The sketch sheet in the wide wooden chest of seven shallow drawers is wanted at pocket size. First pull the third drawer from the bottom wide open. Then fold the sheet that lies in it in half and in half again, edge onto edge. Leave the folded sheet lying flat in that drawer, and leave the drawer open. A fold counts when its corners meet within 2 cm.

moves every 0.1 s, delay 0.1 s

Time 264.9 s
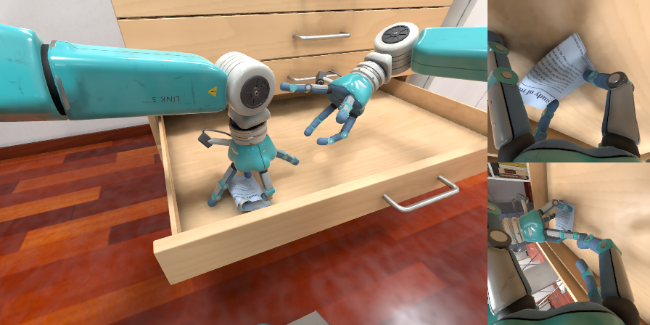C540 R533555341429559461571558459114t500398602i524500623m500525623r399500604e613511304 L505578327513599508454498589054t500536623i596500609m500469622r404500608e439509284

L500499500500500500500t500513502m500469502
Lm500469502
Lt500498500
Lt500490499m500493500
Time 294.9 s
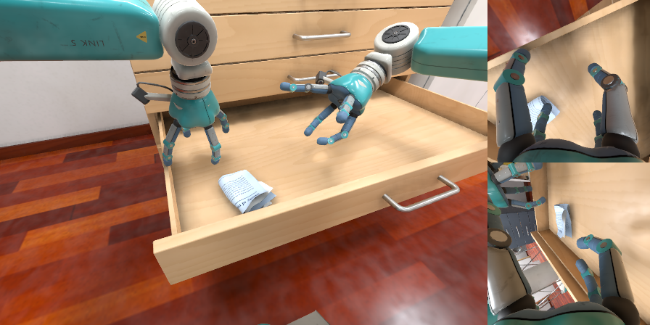C540 R533555341429558461571558459114t500398602i524500623m500525623r399500604e613511304 L476562341492597522432479570078t500537629i566500624m500446626r435500625e420499289

Lt500483496i485500503m500489498r515500503
Lt500489496i485500502r515500502
L500499500t500493497i485500501m500495500r515500501
L500501500t500496498i485500500m500495499r515500500
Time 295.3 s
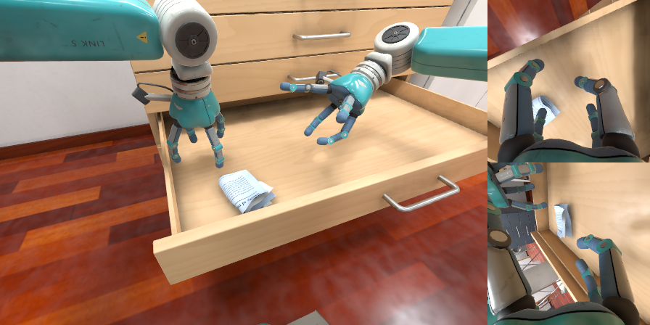C540 R533555341429558461571558459114t500398602i524500623m500525623r399500604e613511304 L476562341492597522432479570070t500519624i549500628m500435625r452500628e420499289

L500503499i485500500m500495499r515500499
L500504499i485500499m500495499r515500499
L500504499i485500498m500496499r515500498
L500504499i486500497m500497499r514500497
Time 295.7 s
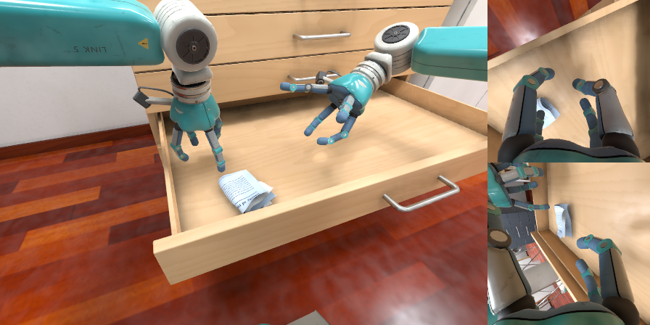C540 R533555341429558461571558459114t500398602i524500623m500525623r399500604e613511304 L475564341492597522432479570074t500517623i532500627m500429624r469500627e421500288

L500504499i487500497r514500496
L500504500i489500497
L500503500m500499500
Li496500499
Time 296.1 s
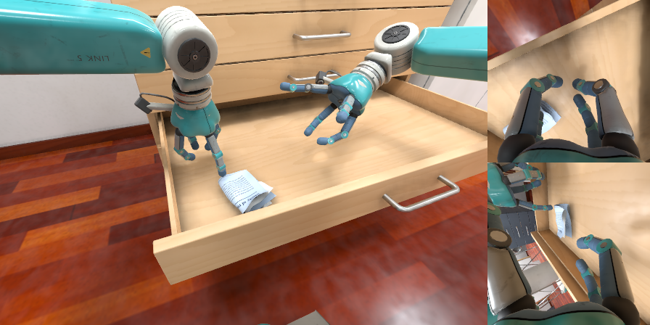C540 R533555341429558461571558459114t500398602i524500623m500525623r399500604e613511304 L475566341492597522432479570076t500517623i518500623m500428623r482500623e421501288

L500499499
hold
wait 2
L499501501
L498503501
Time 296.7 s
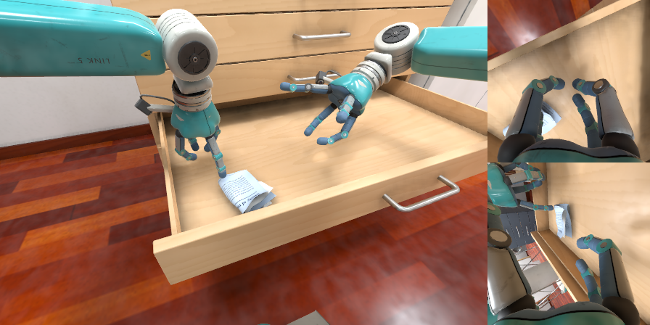C540 R533555341429558461571558459114t500398602i524500623m500525623r399500604e613511304 L475567341492597522432479570076t500517623i517500623m500427623r483500623e421501288

L499504500
L500503500
L501503500
L500502500
